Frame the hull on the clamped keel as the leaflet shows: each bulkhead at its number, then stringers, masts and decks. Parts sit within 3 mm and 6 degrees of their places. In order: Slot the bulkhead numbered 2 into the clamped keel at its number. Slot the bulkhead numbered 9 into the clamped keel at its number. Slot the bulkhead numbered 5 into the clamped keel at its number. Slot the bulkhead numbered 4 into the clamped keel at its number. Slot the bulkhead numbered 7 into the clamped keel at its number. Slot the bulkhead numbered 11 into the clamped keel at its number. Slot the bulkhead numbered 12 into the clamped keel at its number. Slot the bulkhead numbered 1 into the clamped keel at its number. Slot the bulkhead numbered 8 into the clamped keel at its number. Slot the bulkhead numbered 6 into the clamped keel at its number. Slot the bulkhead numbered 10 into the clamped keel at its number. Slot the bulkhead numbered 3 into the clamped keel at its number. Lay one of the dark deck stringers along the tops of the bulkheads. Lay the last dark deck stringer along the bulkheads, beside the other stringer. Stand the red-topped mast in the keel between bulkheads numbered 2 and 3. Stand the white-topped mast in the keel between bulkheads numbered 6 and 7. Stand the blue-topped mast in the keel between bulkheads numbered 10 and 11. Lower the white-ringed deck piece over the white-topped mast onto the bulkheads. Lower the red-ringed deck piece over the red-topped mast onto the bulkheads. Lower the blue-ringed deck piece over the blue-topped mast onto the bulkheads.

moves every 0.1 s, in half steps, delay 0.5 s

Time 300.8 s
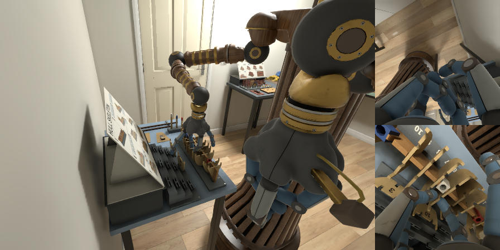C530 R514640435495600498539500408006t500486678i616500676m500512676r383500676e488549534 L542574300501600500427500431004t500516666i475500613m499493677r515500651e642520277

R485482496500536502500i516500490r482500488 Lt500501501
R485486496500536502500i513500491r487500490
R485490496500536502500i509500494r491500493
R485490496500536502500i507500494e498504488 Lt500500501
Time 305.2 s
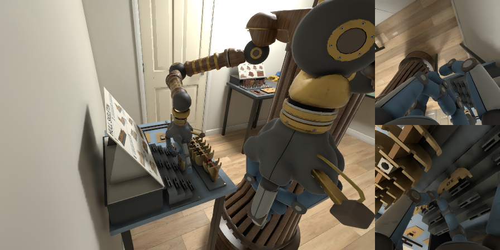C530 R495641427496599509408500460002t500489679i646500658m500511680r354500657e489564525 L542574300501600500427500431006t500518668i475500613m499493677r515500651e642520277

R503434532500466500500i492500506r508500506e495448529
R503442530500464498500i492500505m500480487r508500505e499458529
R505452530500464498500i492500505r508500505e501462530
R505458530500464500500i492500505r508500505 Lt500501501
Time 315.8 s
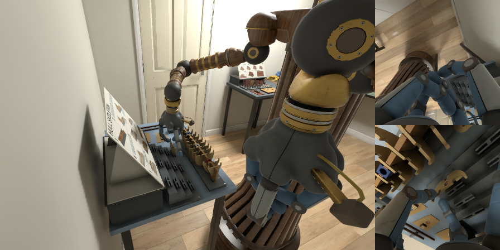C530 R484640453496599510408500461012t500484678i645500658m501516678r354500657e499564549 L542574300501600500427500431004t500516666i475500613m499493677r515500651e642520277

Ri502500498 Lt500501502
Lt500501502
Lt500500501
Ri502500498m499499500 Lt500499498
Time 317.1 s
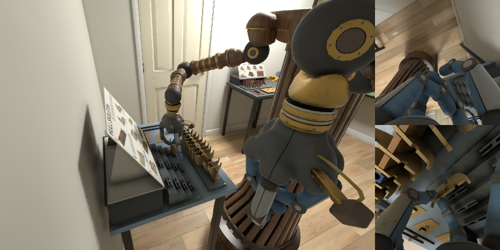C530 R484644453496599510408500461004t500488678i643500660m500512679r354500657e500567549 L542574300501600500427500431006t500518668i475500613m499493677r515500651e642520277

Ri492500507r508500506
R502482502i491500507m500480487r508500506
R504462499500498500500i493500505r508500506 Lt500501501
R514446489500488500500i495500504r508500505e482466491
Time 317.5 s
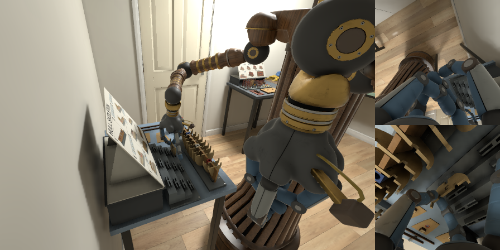C530 R484644453496599510408500461001t500489678i643500660m500510679r355500658e500567549 L542574300501600500427500431004t500516665i475500613m499493677r515500651e642520277

R525436480500474500500r508500505
R532434472500466500500r508500505 Lt500500501
R535438468500464498500r508500505 Lt500500501
R533446470500464498500r509500505
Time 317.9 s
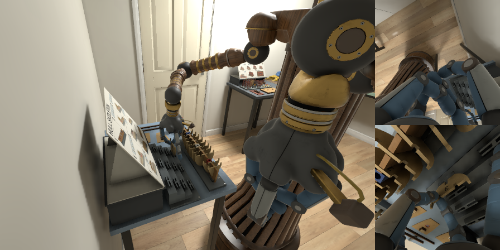C530 R484642453496599509408500460000t500490677i634500668m500509678r364500666e499565550 L542574300501600500427500431003t500516665i475500613m499493677r515500651e642520277

R533452470500464500500 Lt500501502
R535462470500464500500
R535470470500464500500e480472465 Lt500501502
R533478470500464500500r502500501 Lt500501502
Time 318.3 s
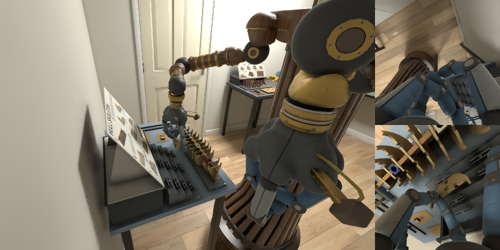C530 R489628447493599508418499443000t500490677i628500672m500509678r374500672e494557545 L542574300501600500427500431004t500516666i475500613m499493677r515500651e642520277

R533484470500464498500 Lt500501502
R533490470500464498500 Lt500501501
R533494470500464500500 Lt500500498
R534498472500462500500 Lt500501499
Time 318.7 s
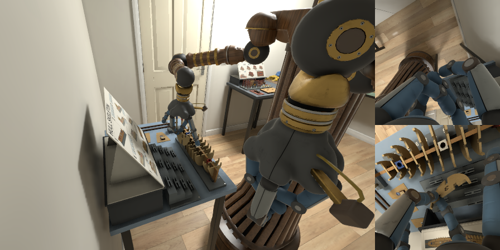C530 R497619440492599506437499422000t500490677i627500672m500509678r381500676e490550538 L542574300501600500427500431005t500517668i475500613m499493677r515500651e642520277

R536500472500464500500 Lt500500498
R535502470500464498500 Lt500499498
R533504470500464498500e491494461
R534504472498464500500 Lt500498498
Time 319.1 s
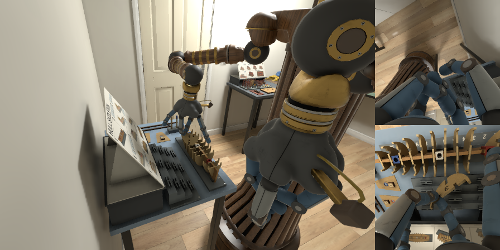C530 R504616433490599504461500408000t500490677i627500672m500509678r383500677e487548530 L542574300501600500427500431006t500518670i475500613m499493677r515500651e642520277

R534504472498464500500 Lt500498498
R536506472500464498500
R533508470500464500500
R532508472498464500500
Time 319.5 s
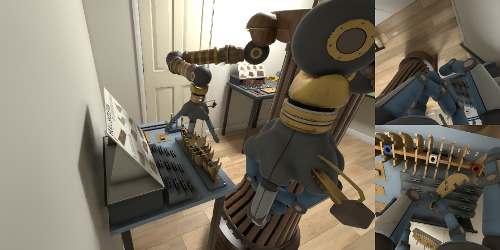C530 R511616425490600502488501401000t500490677i627500672m500509678r383500677e485547522 L542574300501600500427500431006t500518667i475500613m499493677r515500651e642520277

R532508474498466500500
R525514481500476500500
R516520489500486498500e499506484
R508514497498492498500 Lt500501501
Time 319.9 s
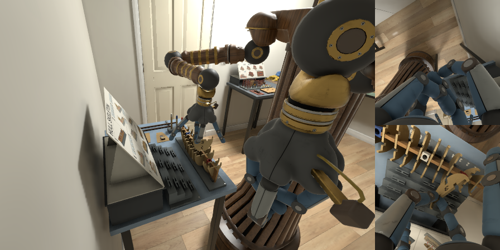C530 R518618418490600499516501401000t500490677i627500672m500509678r383500677e483547513 L542574300501600500427500431004t500516665i475500613m499493677r515500651e642520277

R502504502
Lt500501501
Lt500501501
R500500502
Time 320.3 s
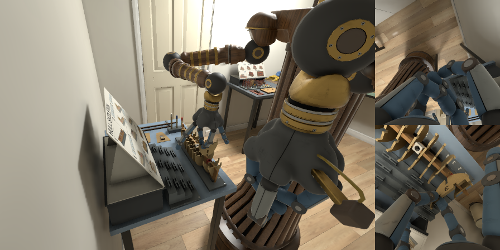C530 R524621413490599497537501407000t500490677i627500672m500509678r383500677e483548507 L542574300501600500427500431003t500515665i475500613m499493677r515500651e642520277

R500504502502498500500 Lt500501502
R500510502504496499500
R502518502 Lt500501502
R502524502 Lt500501502
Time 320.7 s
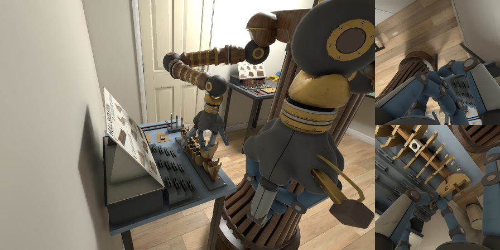C530 R524622412491599496540500408000t500490677i627500672m500509678r383500677e483548508 L542574300501600500427500431004t500517666i475500613m499493677r515500651e642520277

R500526502500500500500 Lt500501502
R501528504 Lt500500501
R501520504 Lt500499498
Lt500500499
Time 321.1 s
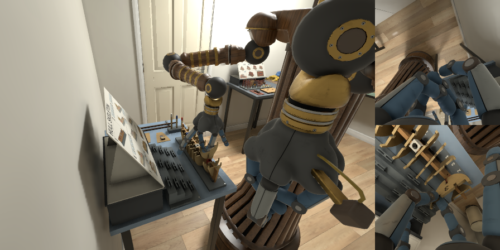C530 R524625412491600498541501409000t500490677i627500672m500509678r383500677e483549506 L542574300501600500427500431005t500518668i475500613m499493677r515500651e642520277

Lt500500499
Lt500500498
hold
R502502502 Lt500499498
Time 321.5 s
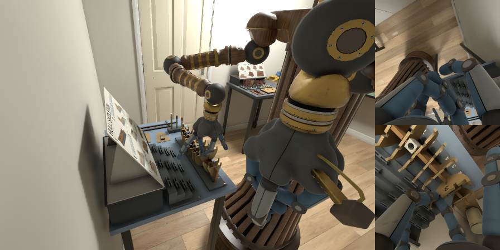C530 R524630412492600498541501409000t500490677i627500672m500509678r383500677e483552506 L542574300501600500427500431006t500518670i475500613m499493677r515500651e642520277

R502508502 Lt500498498
R502510502 Lt500498498
R500510502500498500500
R500510502
R501510504
R503510504
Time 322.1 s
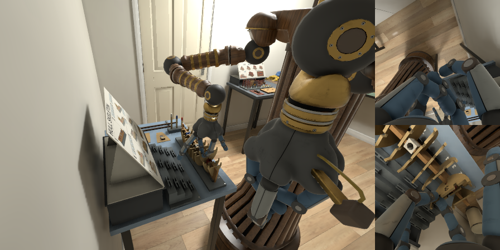C530 R524631412492600498541501409000t500490677i627500672m500509678r383500677e484553506 L542574300501600500427500431005t500517667i475500613m499493677r515500651e642520277

R502510502 Lt500501501
R500510502
R501510504
R501510504 Lt500500501
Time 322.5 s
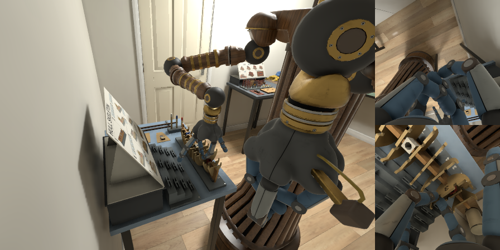C530 R524633412492600498542502409000t500490677i627500672m500509678r383500677e484554506 L542574300501600500427500431003t500516665i475500613m499493677r515500651e642520277

R500510502 Lt500500501
R502510502e500500498
R502510502 Lt500501501
R500510502 Lt500501502
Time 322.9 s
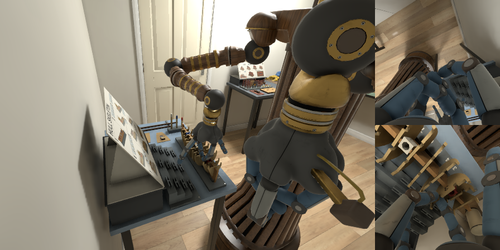C530 R524636412492600498542502409000t500490677i627500672m500509678r383500677e484556506 L542574300501600500427500431004t500516666i475500613m499493677r515500651e642520277

R501508504
Lt500501502
R502500502m501481488r501500500
Lt500499498
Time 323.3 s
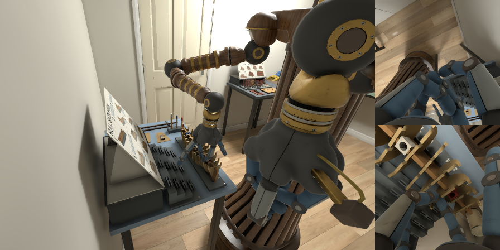C530 R524638412492600498542502409000t500490677i627500672m500509678r383500677e484556506 L542574300501600500427500431004t500516667i475500613m499493677r515500651e642520277

Lt500500498
Rt500511493i501500499m501482489r501500500
Rt500505497m500492495 Lt500499498
Rt500499500i501500500m500501500r499500500
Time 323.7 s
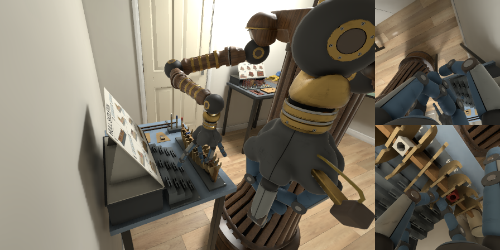C530 R524640412492600498542502409000t500490677i627500672m500509678r383500677e485557506 L542574300501600500427500431006t500518669i475500613m499493677r515500651e642520277

Rr499500500 Lt500498498
Rt500498500m500502500
Rm500502500
Rt500498499i499500501m500503500
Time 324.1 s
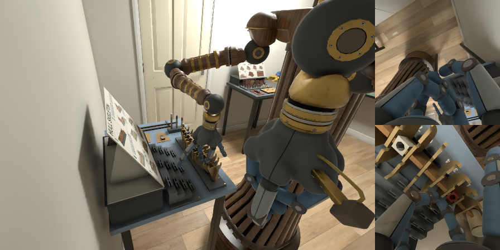C530 R524640412492600498542502409000t500490677i626500673m500509678r384500677e485557506 L542574300501600500427500431006t500518667i475500613m499493677r515500651e642520277

Rt500498499i501500500m500504500
Ri499500501m500505501
Ri499500500 Lt500501500
Rt500501500i501500500m500506502
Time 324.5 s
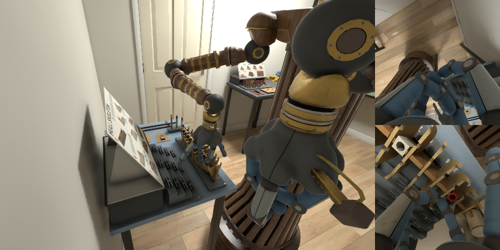C530 R525640412492600498542501409003t500487678i627500672m500510678r383500677e485557506 L542574300501600500427500431004t500516665i475500613m499493677r515500651e642520277

R500500502m500506503 Lt500501501
Ri503500498
R500488502m500507503 Lt500500501
R503472504i499500501m500507503 Lt500500501
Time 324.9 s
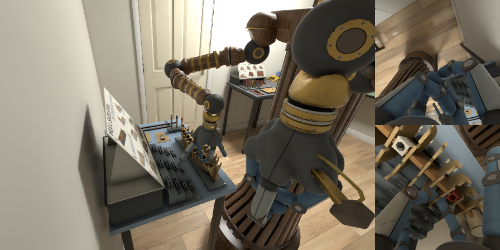C530 R525640412492600498542501409005t500485677i627500673m499510676r383500677e485557506 L542574300501600500427500431003t500515665i475500613m499493677r515500651e642520277

R505462517500504498500i501500500m500503502r498500499
R507458539501510496500t500499501i509500493m500499500r485500492 Lt500501502
R508466545502510498500t500498502i508500494r478500487
R507480539500508498500i515500489r478500486 Lt500501502
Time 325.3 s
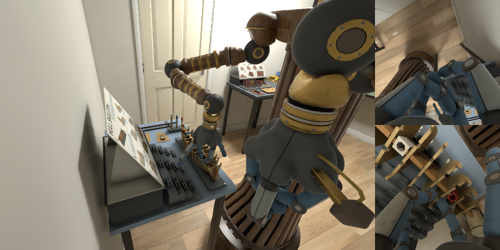C530 R524640412492600498542501409006t500486677i627500672m500512677r384500677e485556507 L542574300501600500427500431004t500516666i475500613m499493677r515500651e642520277

R504492524i514500489r486500490 Lt500501502
Ri511500492r491500493
R500500502i505500496r495500495 Lt500499498
Ri505500496 Lt500500499
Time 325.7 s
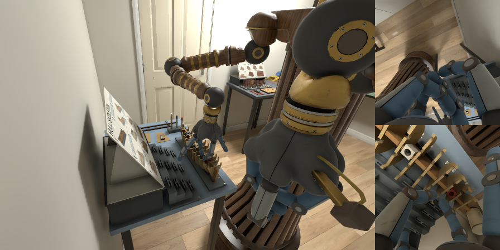C530 R525632417493600498538501407011t500486678i629500671m500517679r376500673e484553513 L542574300501600500427501431005t500517668i475500613m499493677r515500651e642520277

Ri505500496r496500496 Lt500501499
Rr495500496 Lt500500498
R501498504
R501498504r495500496 Lt500498498
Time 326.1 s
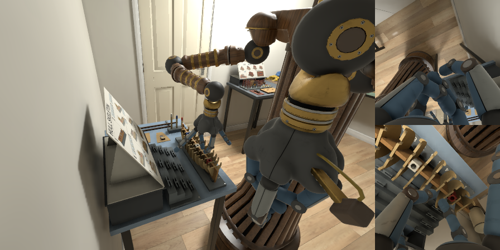C530 R526630421494600498535500407012t500484679i641500662m500516679r357500661e485553516 L542574300501600500427500431006t500518670i475500613m499493677r515500651e642520277

R501500504r499500498 Lt500498498
R501500504
Rr499500499
Rr495500496
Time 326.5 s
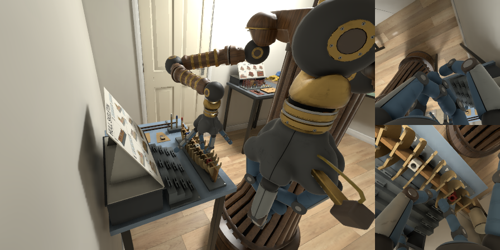C530 R526630421494600498535500407012t500484679i645500658m500516679r357500660e485553516 L542574300501600500427500431006t500518667i475500613m499493677r515500651e642520277

Rt500498501m500502501r495500496
Rt500481506m500519506r498500498
Rt500456510m500551509 Lt500501501
Rt500429504m500569505r499500499
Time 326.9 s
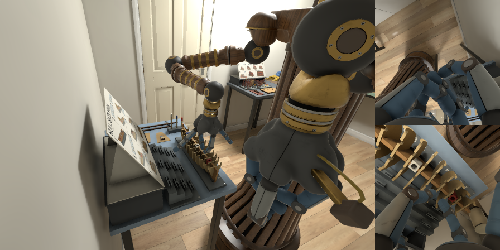C530 R526630421494600498535500407012t500484679i646500658m500516679r358500661e485553516 L542574300501600500427500431003t500516665i475500613m499493677r515500651e642520277

Rt500427495m500567498 Lt500501501
Rt500451491m500552491
Rt500475492 Lt500501501
Lt500501502
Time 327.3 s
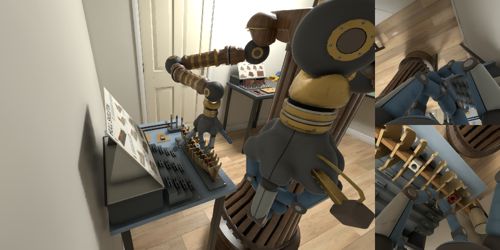C530 R526630421494600498536500407032t500474683i646500658m500525682r355500659e485553516 L542574300501600500427500431003t500515665i475500613m499493677r515500651e642520277

hold
hold
R494488515500502500500t500505500m500499499r499500499 Lt500501502
R487478533t500517500m500493499e500476536
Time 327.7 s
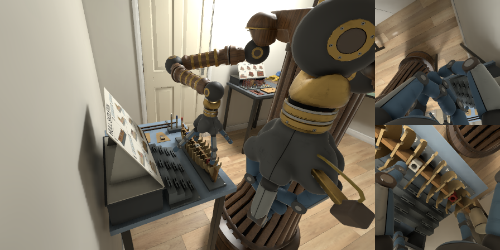C530 R526630421494600498535500407186t500395681i646500658m500601683r355500659e485553516 L542574300501600500427500431004t500516666i475500613m499493677r515500651e642520277

R474478561500502498500t500514500m500489499 Lt500501502
R462484586500504498500t500509500m500488500
R454486599500506498500t500504500m500488500r498500498 Lt500499498
R452488601502506498500t500503500m500487500 Lt500500498
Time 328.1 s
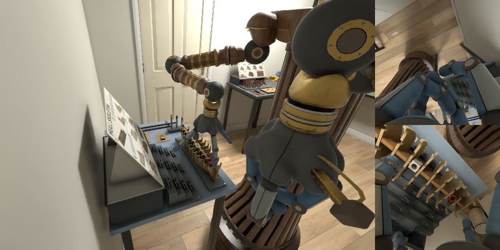C530 R526630421494600498535500406195t500390679i646500658m500609679r355500659e485553517 L542574300501600500427500431005t500517668i475500613m499493677r515500651e642520277

R452488599502506498500t500504500m500488500e548468614
R452488598502506500500t500506500m500488500e553466609 Lt500499498
R452486599502506500500t500507500m500488500e561466605
R452486599502506498500t500508500m500488500e565468598 Lt500498498
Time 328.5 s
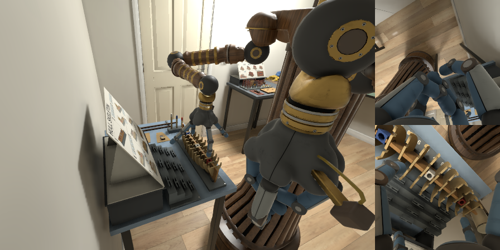C530 R519626436495600498533500406171t500406679i646500658m500597679r356500660e490547539 L542574300501600500427501431006t500519670i475500613m499493677r515500651e642520277

R452486599502506498500t500508500m500488500e568466592 Lt500499498
R452488601502506500500t500508500m500488500
R452488599502506500500t500508500m500488500
R452488599502506500500t500508500m500495500
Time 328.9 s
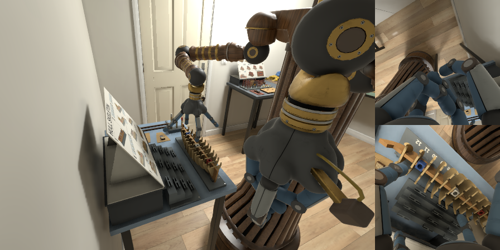C530 R508623458496600499529500404151t500412679i646500658m500582679r357500660e502540565 L542574300501600500427500431005t500518667i475500613m499493677r515500651e642520277

R454488599500506498500t500508500m500495500
R454486599500506498500t500510500m500496500e565472548
R452486599502506500500t500512500
R452486599502506500500t500502500m500496500 Lt500500501
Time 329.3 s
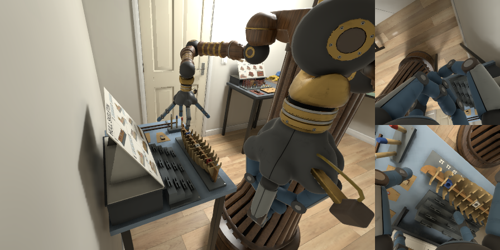C530 R498620480497600499525500403126t500422679i646500658m500568679r357500660e519534584 L542574300501600500427500431004t500516665i475500613m499493677r515500651e642520277

R452486598502506500500t500506499i497500503m500488498r500500499
R454488597502506500500t500503500i500500499m501500500r497500497e540482522 Lt500500501
R455488595502504500500t500508499i499500501m500494499r498500498 Lt500500501
R458488588502504500500t500501500i502500498m500506501r495500496 Lt500501502
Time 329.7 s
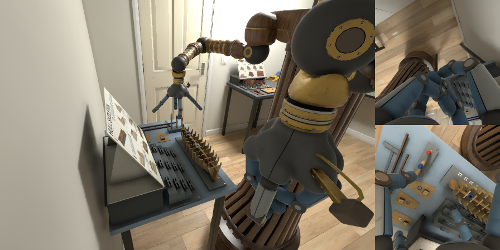C530 R487618502499600499521499402109t500433679i646500658m500561679r357500660e535528596 L542574300501600500427500431004t500516665i475500613m499493677r515500651e642520277

R469492568502504500500r495500496
R479494546 Lt500501502
R492496522502502502500
R499498506 Lt500501502
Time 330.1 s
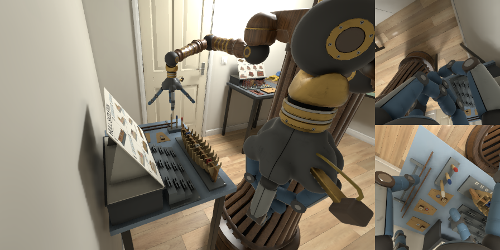C530 R477615523500600500517500401096t500440679i644500659m500555678r359500662e546525601 L542574300501600500427500431004t500516666i475500613m499493677r515500651e642520277

Lt500500501
Lt500499498
R502498500500500500500 Lt500500499
R502498500 Lt500501499
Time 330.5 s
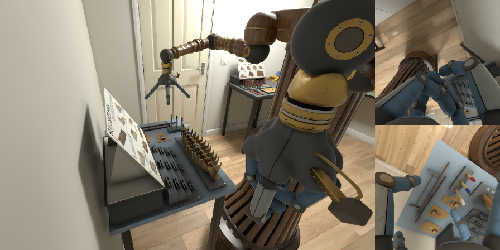C530 R470614537501600500515500401099t500440679i646500657m500559679r355500658e549525603 L542574301501600500427500431005t500517668i475500613m499493677r515500651e642520277

R504494499t500505500m500494500 Lt500500498
R504488499500498500500t500511500m500489500e498486498
R504492497498494502500t500511500m500488500 Lt500498498
R503502495498490502500t500511498m500488497 Lt500499498
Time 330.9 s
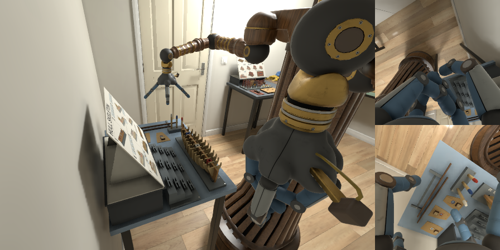C530 R470614537500600500515500401100t500440679i646500657m500560679r354500658e549525603 L542574300501600500427500431005t500517668i475500613m499493677r515500651e642520277

R504520497499486504500t500511492m500488491
R505540495499484504500t500510490m500489489
R507552493499482504500t500510488m500488487
R507556493499482504500t500512491m500489492
R509558490499484504500t500510495m500489496e498532498
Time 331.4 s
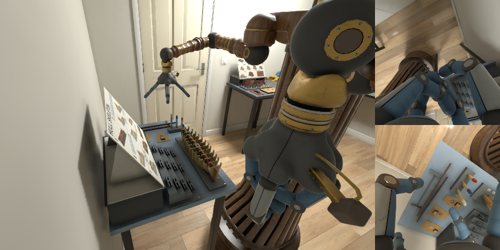C530 R470613537500600500518500402079t500451678i646500657m500549679r354500658e550524603 L542574300501600500427500431005t500517666i475500613m499493677r515500651e642521277

R509558490499488504500m500490499 Lt500500501
R507558491499490504500m500489499
R507558493t500502499m500494499 Lt500500501
R507556493500496502500t500503500m500495500 Lt500500501
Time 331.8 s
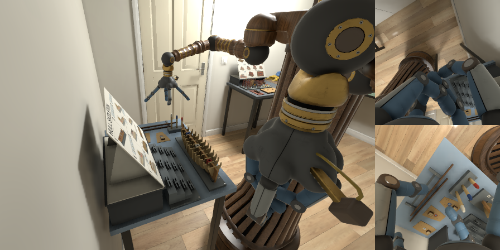C530 R471622535497600499530500405050t500464666i646500657m500534666r354500658e550531603 L542574300501600500427500431004t500516665i475500613m499493677r515500651e642521277

R507554493t500504500m500497500
R505548493t500506500m500498500 Lt500501502
R505540495t500505500e493522493
R504530499t500505500e493516493 Lt500501502
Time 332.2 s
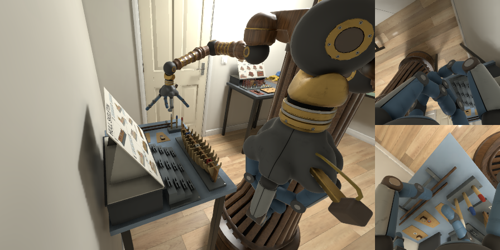C530 R472635533495600497539499408030t500472663i646500657m500522663r354500658e550539603 L542574300501600500427500431004t500516665i475500613m499493677r515500651e642520277

R504520499t500501498i498500501m500496497r501500501e495514495 Lt500501502
R502512500t500502500i500500501m500499500r500500499e495508497 Lt500501502
Lt500501502
Rm500502501r499500499
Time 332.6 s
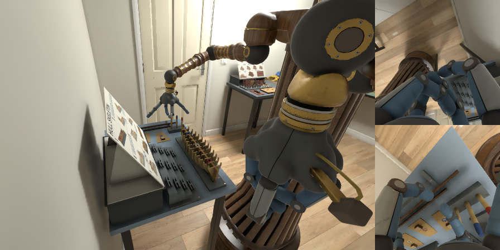C530 R473647532495600497540500408021t500478663i646500657m500519663r354500658e549546601 L542574300501600500427500431004t500517667i475500613m499493677r515500651e642520277

Lt500500498
Lt500501499
Lt500501499
Lt500499498
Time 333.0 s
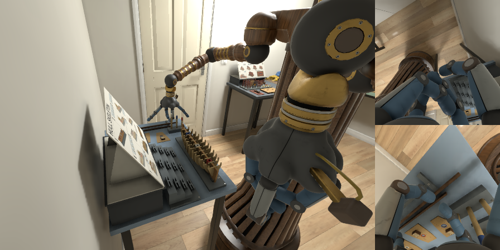C530 R473652532494600497540500408016t500481662i645500658m500517662r355500658e549547601 L542574300501600500427500431006t500518670i475500613m499493677r515500651e642520277

R504498497
Lt500498498
Lt500498498
Lt500499498
hold
